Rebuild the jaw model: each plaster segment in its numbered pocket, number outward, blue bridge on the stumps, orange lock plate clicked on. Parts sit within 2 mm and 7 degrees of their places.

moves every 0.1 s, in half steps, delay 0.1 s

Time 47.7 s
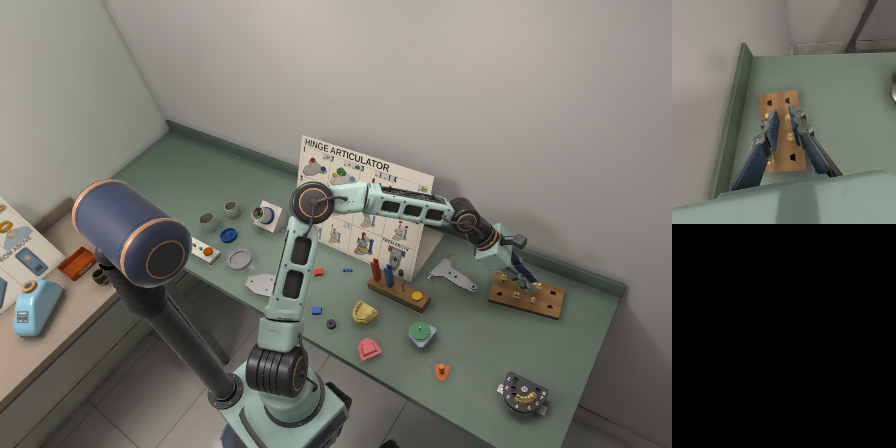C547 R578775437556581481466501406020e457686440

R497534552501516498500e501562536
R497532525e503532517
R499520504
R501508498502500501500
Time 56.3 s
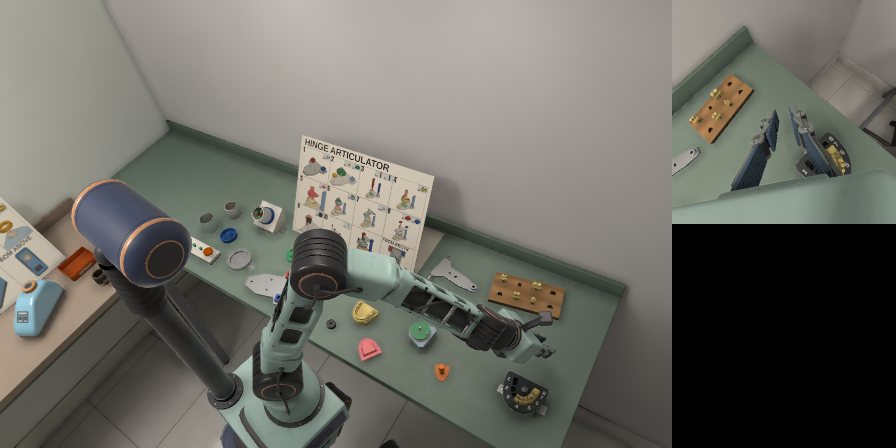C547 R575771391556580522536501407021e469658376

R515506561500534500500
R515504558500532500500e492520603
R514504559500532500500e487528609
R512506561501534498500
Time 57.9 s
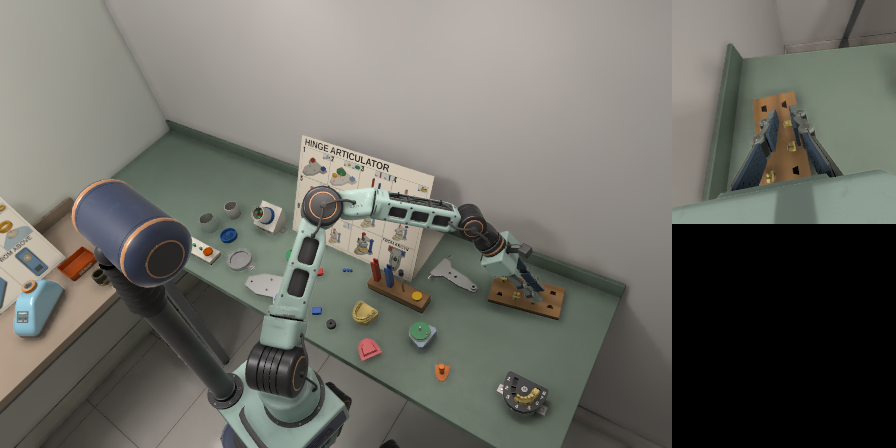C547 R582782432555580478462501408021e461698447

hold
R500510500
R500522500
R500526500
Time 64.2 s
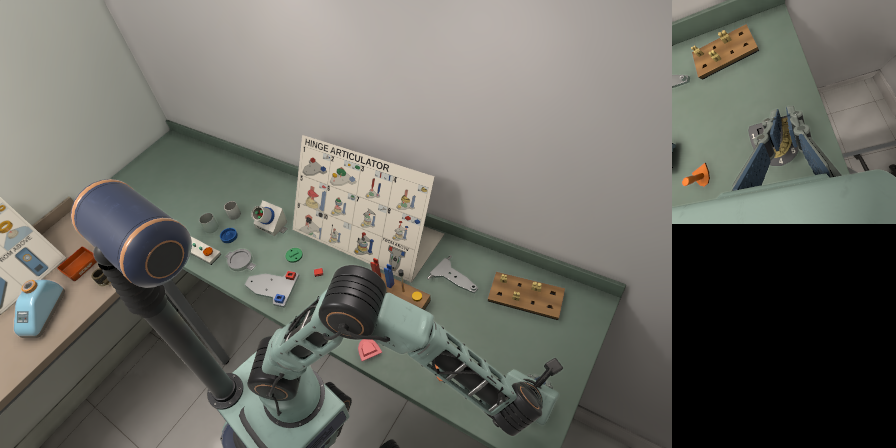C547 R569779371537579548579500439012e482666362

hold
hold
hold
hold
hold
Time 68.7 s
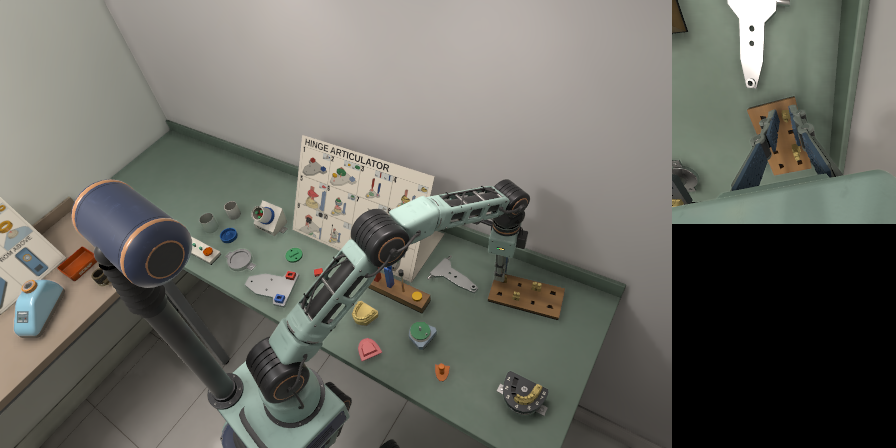C547 R566785453499600500543500590020e493688412

R500520500
R500516500
R500508500
hold
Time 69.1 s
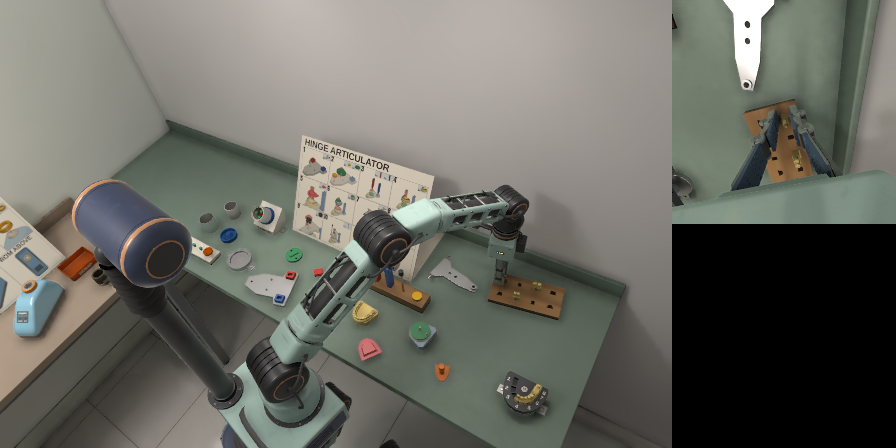C547 R566789453499600500543500590020e494690412

hold
R500500500500500500488
R500500500
hold
hold
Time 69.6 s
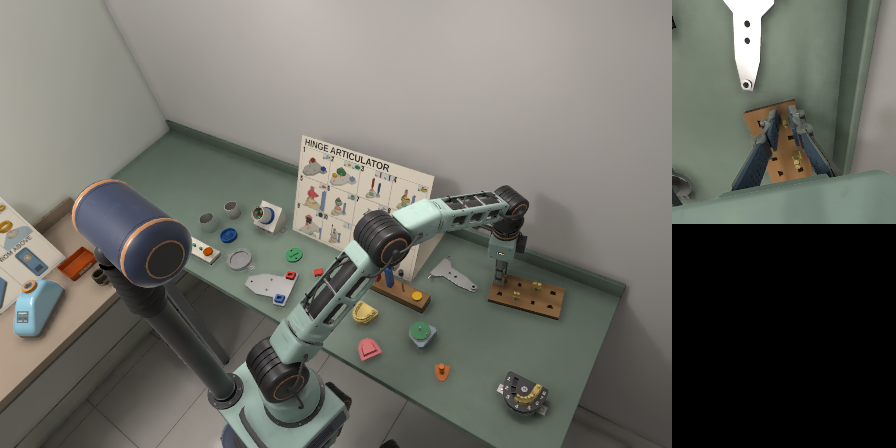C547 R566789453499600500543500590014e494690412

hold
R500500500500500500495
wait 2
R500482500
R500462497500502500500
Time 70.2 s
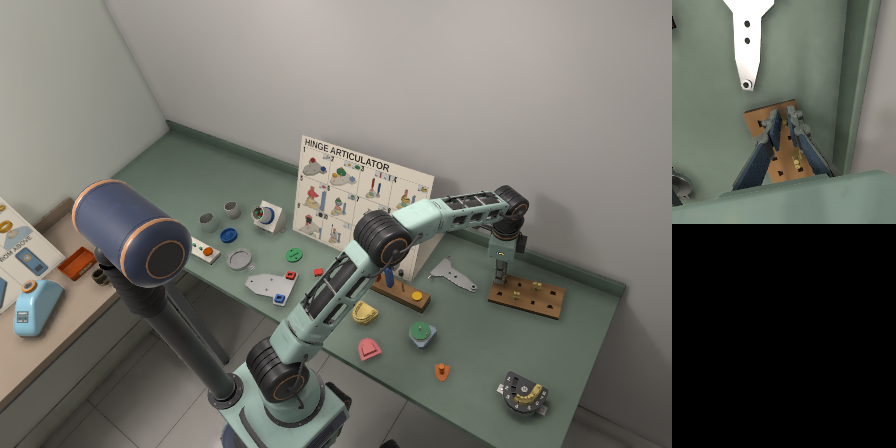C547 R566789453499600500543500590013e494690412

R497438483500508500500
R497428463500518500500
R497434433500528500500
R493450408500534500500
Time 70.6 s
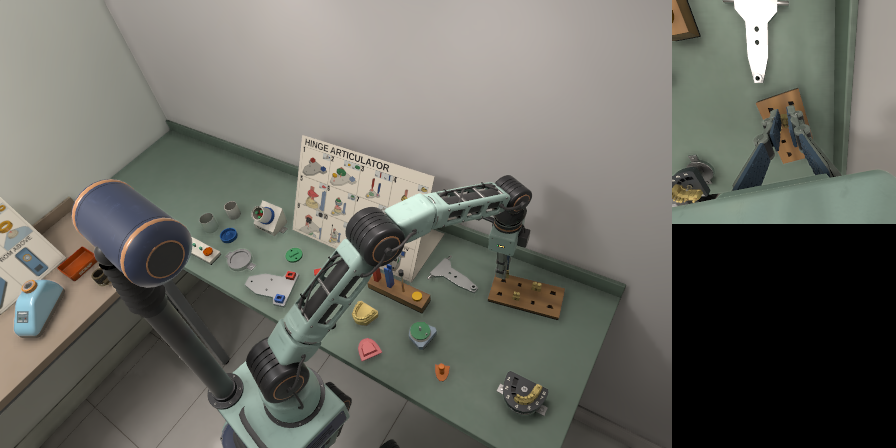C547 R565776447500600500551500586013e491684409

R491468394500538503500
R489480390500538503500e474460461
R488490387499538502500
R485490388497538500500
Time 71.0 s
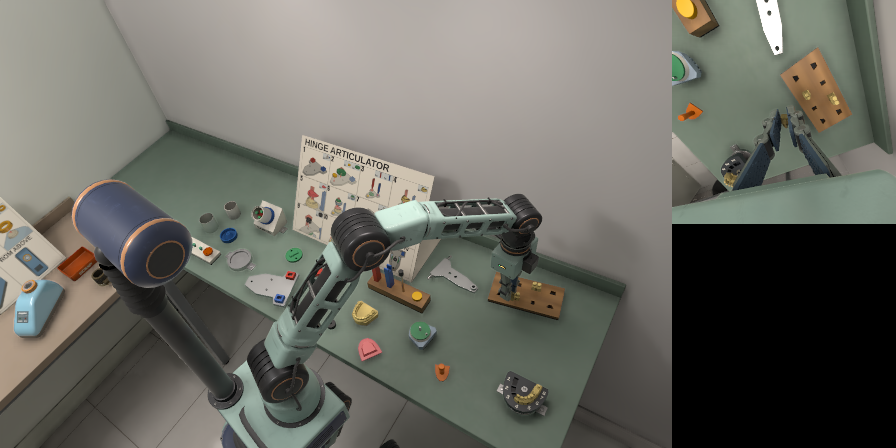C547 R564769424499600501573500568013e485673400

R484490387497538500500
R484488387499540502500
R481490390500538500500
R478492387500538500500
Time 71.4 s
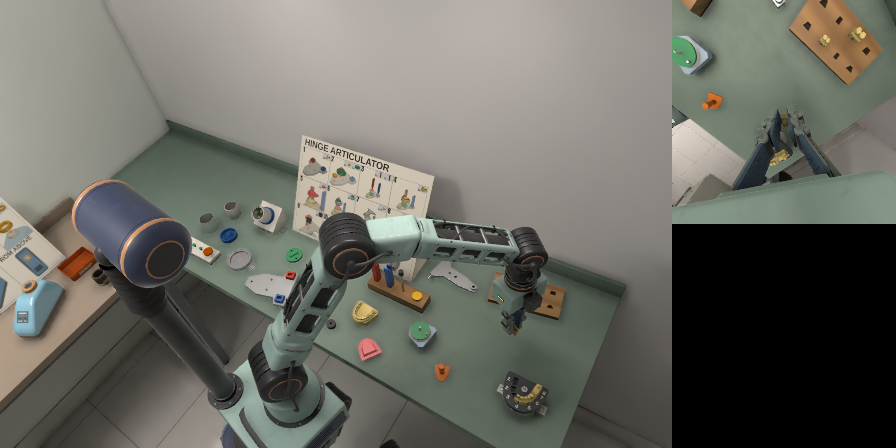C547 R560767399499600501590500543013e480666391

R478498392499538502500
R478510397499536502500
R483528421499526502500
R489542450498514499500
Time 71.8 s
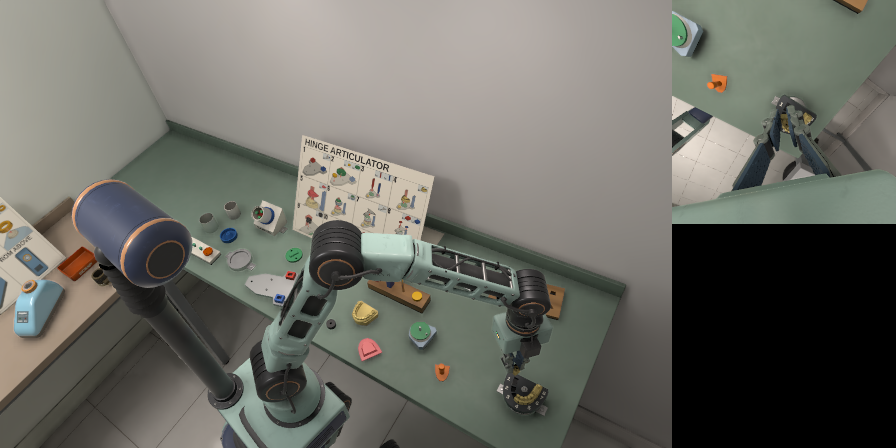C547 R556768377500600502598500518013e476662383

R495548476
R498542493
R500522500
R500508500
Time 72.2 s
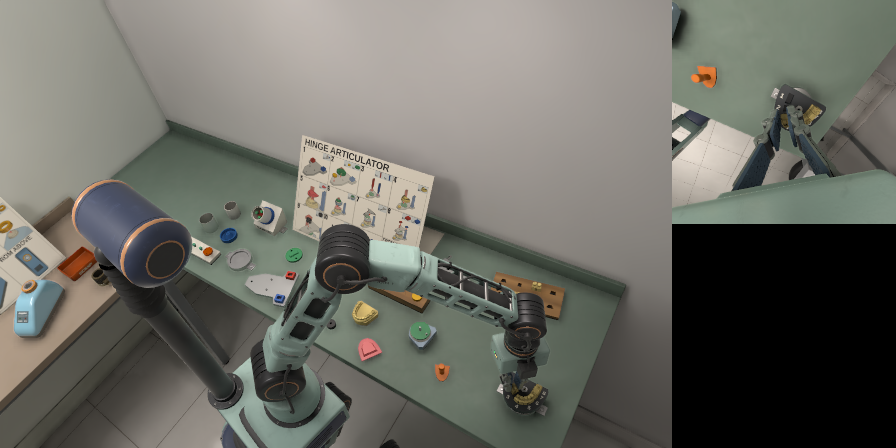C547 R554777372500600501599500514013e479664382

R500500500500500500500
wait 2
R501500498
R502502494
R502504494
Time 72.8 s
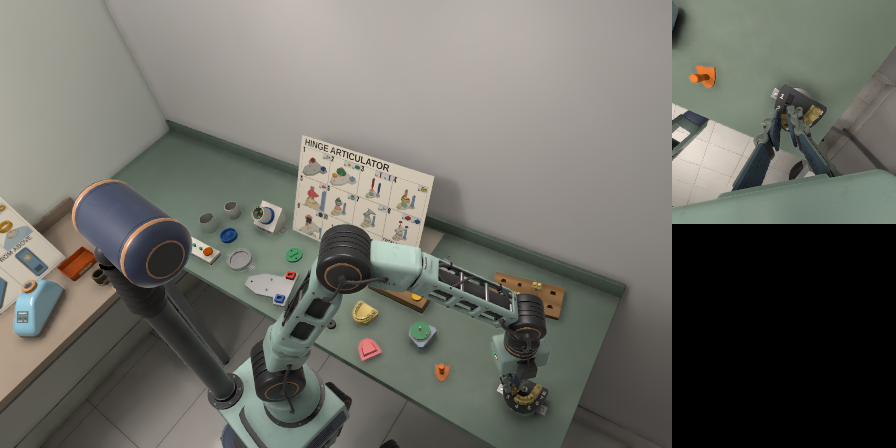C547 R555778372500600501599500514013e479664382

R502506497
R501508498
R500508500
R500510500
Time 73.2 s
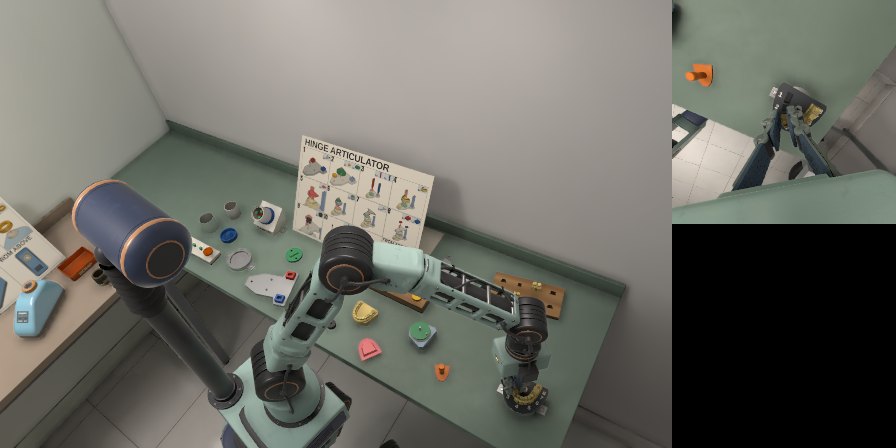C547 R555779371500600501599500514013e480665382

R500510500
R500510500
R500508500
R500506500
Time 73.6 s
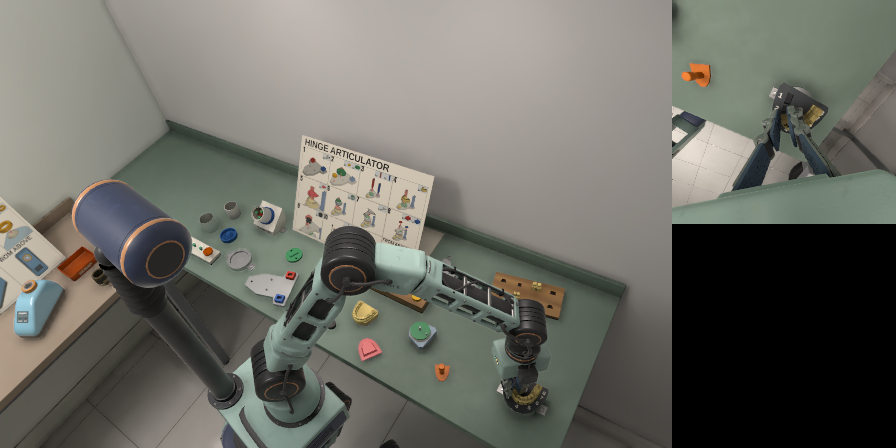C547 R555781371500600501599500514013e481665382

R500504500
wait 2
R500502500502502501510
R500500500502502501505
R500500500500500500500
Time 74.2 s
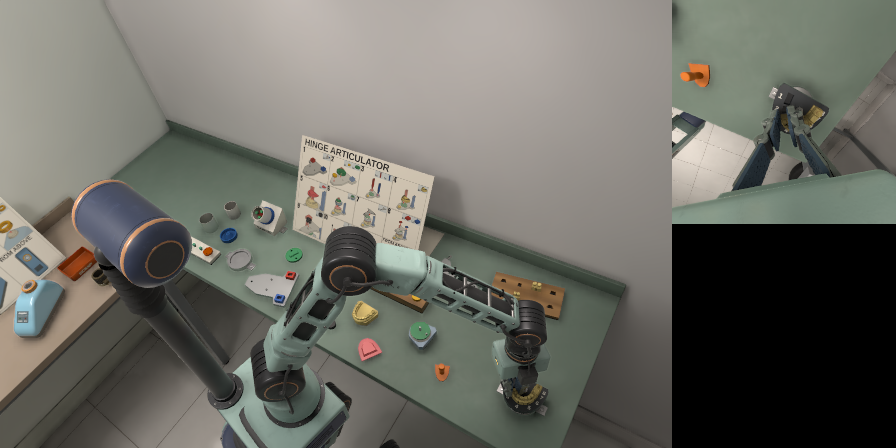C547 R555781371500600501599500513014e481666382

hold
hold
hold
hold
hold
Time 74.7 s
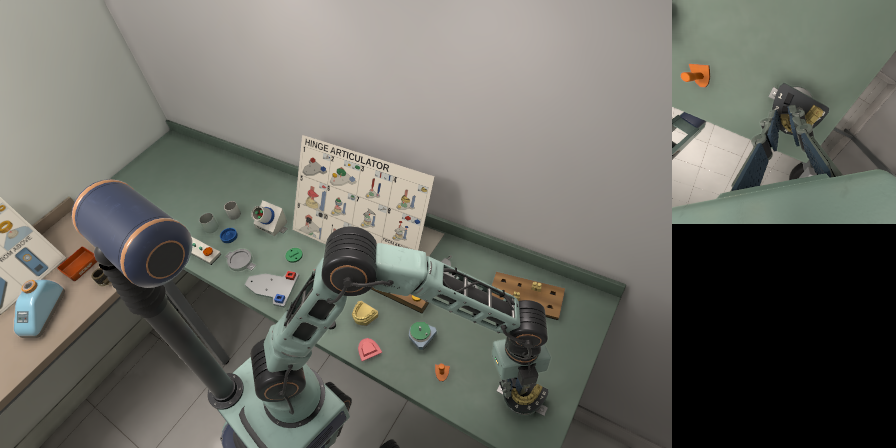C547 R555781371500600501599500513018e481666382

R500482500
R499466502
R503460512500496500500
R512464528500490500500e494498515
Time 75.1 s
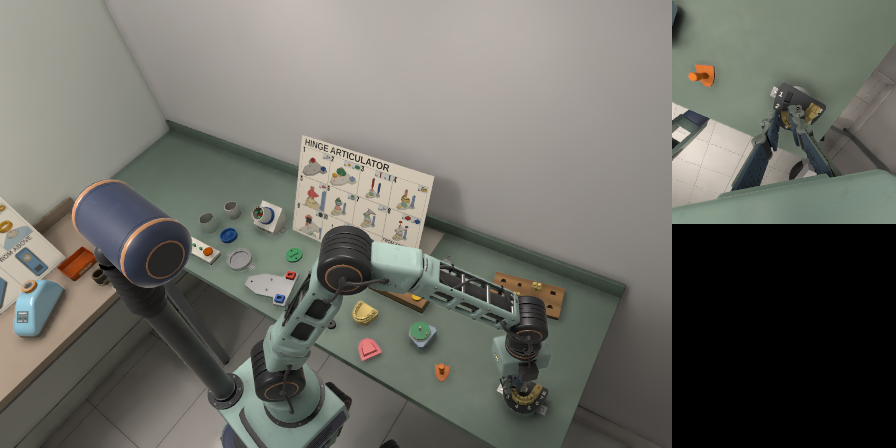C547 R555776371500600501599500513018e479664382

R521476553499480502500e503506522
R527486574499470502500e513512522
R530498581500464500500e518516523
R529502583501462498500
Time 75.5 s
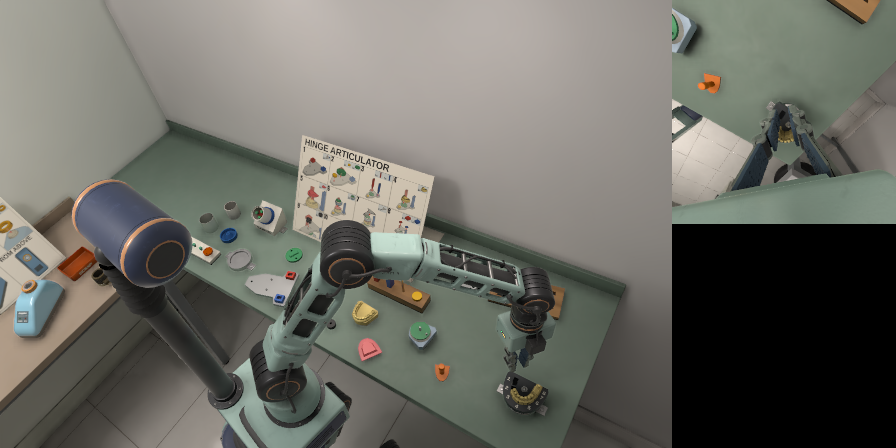C547 R560771384499600500595501531018e480665385

R526504586500460500500
R525506585500460500500
R523508584501462498500
R520506584501462498500
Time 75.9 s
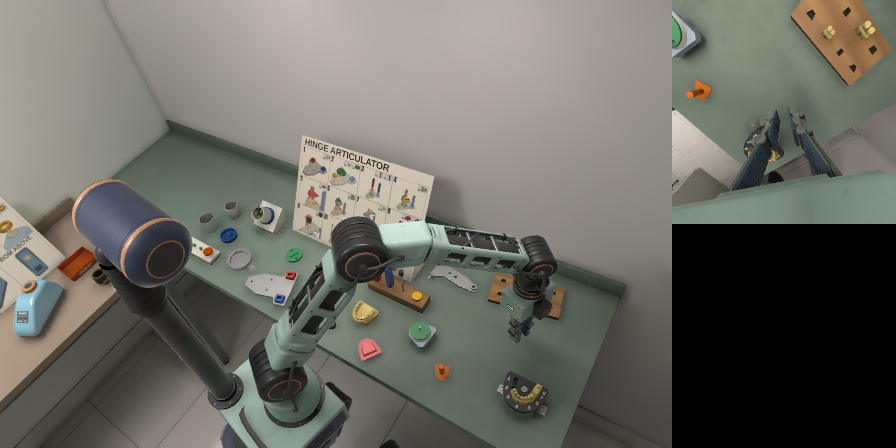C547 R565773402499600500582501557018e484670391

R519506586500462500500
R518508587500462500500
R516512586501462498500
R515514585501462498500
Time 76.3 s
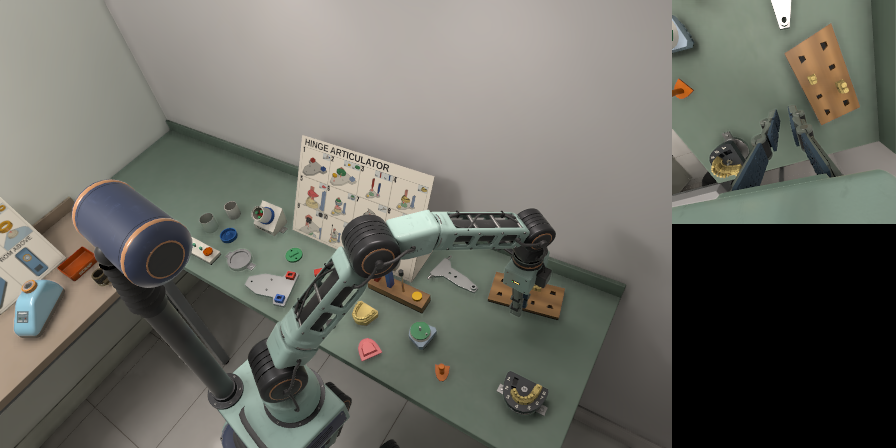C547 R569774421499600500562501579018e489676397

R512524578501468498500
R508532568501476498500
R503532540502486501500
R501526516
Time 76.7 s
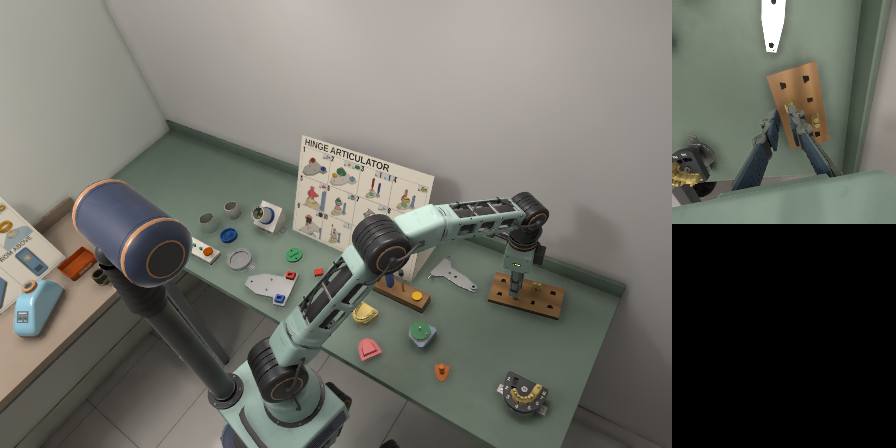C547 R571780437499600500543501590018e494684403

R502516501
R500506500501500498500
hold
hold
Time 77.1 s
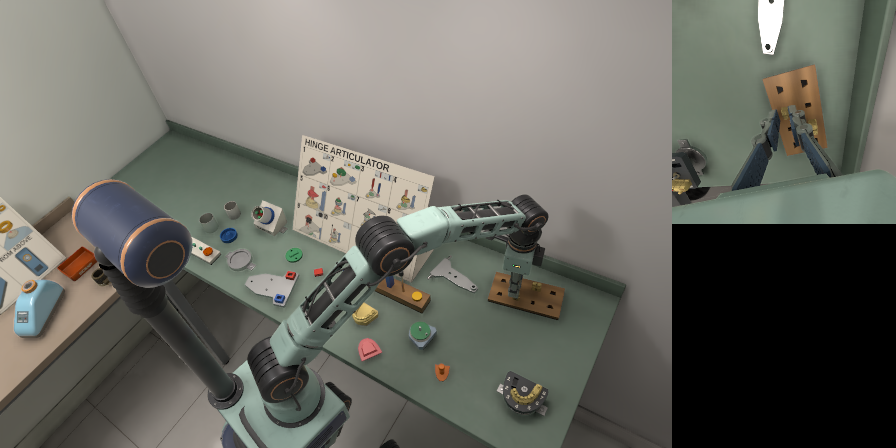C547 R571782438499600500542500591018e495686404

R500504500
R502510501
R502514501
R500512500
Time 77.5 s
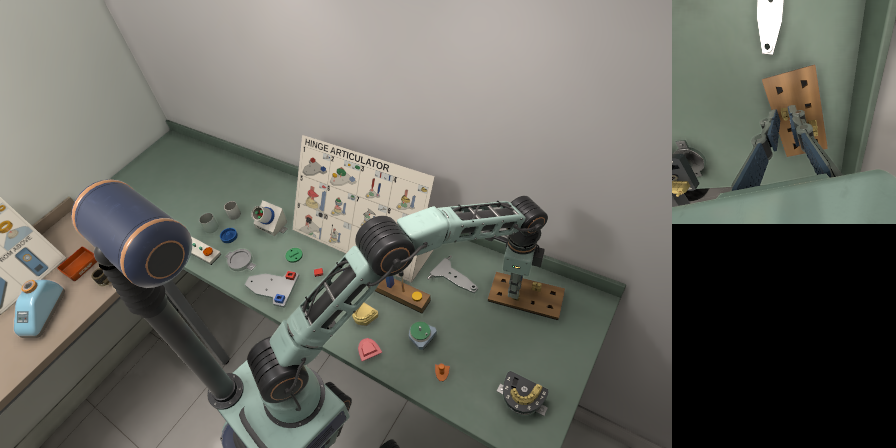C547 R571784438499600500542500591018e495686404

R500510500
R500506500
R500504500
hold
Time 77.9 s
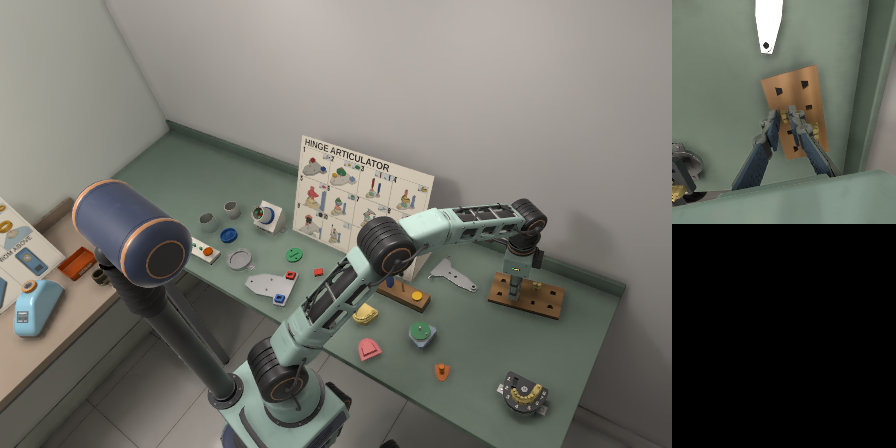C547 R571786438499600500542500591018e496687405

hold
R500500500500500500482
hold
hold
hold
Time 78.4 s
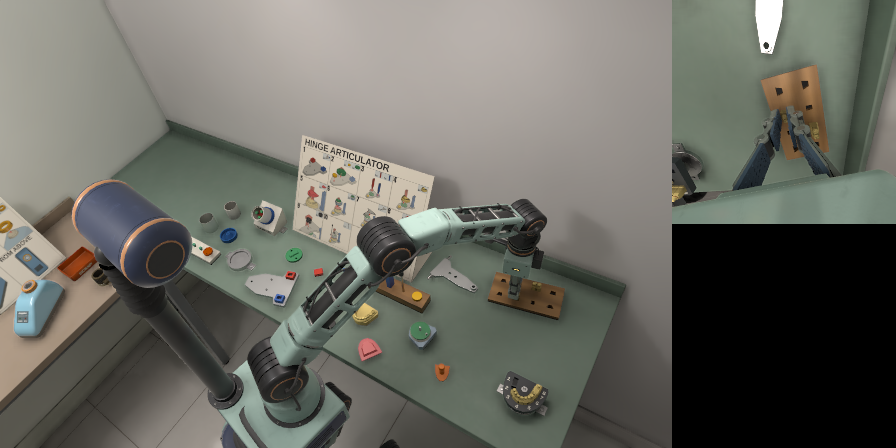C547 R571786438499600500542500591007e496687405

hold
hold
hold
hold
R500484500
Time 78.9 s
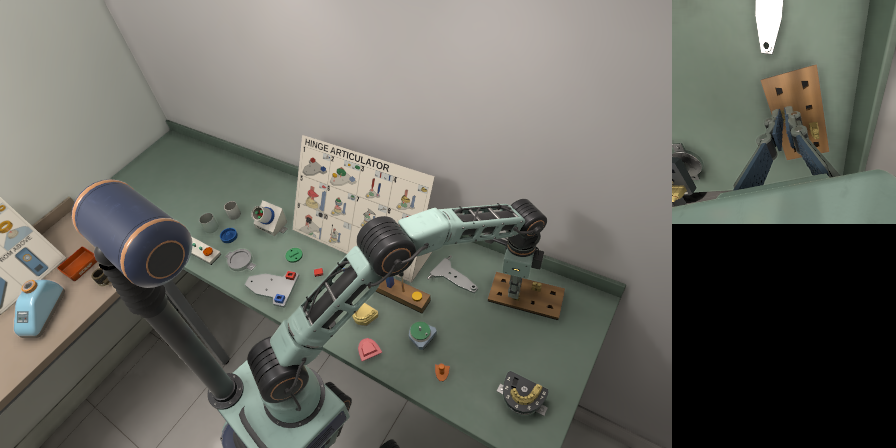C547 R571786438499600500542500591007e496687405

R500464497500502500500
R499446492500510500500
R497438480500518500500
R494444468500528500500e479470492
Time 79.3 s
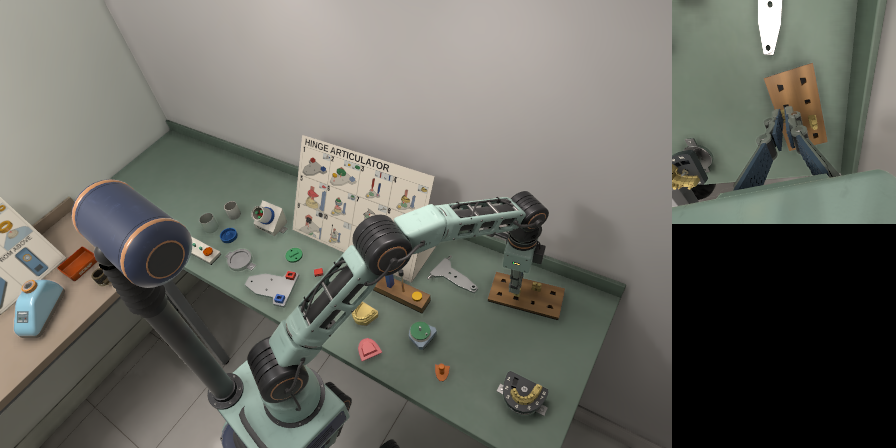C547 R571777436500600500547500588007e494684404

R490458456500534500500
R489470450499538502500
R490476443499538502500
R488482442500538500500
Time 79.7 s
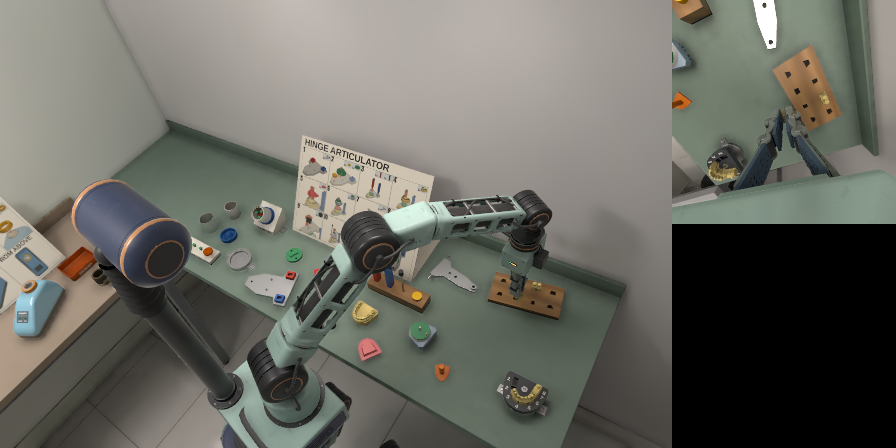C547 R569769427500600501568500573007e489677401

R488486442500538500500
R488490442499536502500
R486494441499536502500
R485494439500538500500
